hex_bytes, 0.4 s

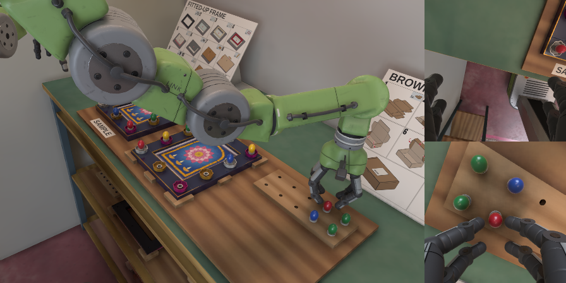R 297 531 579, 0 100 0, -93 0 36, 24, tips 18 -20 146, 18 20 147, -18 20 147, -18 -20 147. L -475 415 1041, 0 100 0, 80 0 -60, 126, tips 18 74 147, 18 -74 147, -18 -74 147, -18 74 147. Base. Camera 584, 3 56 83, 100 -5 0

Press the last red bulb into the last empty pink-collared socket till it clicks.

7FF7FE829800800800D0A80080D8078007ED8008007F37FE800814800800800800800800800000800800800800800800800800800800800800800800800
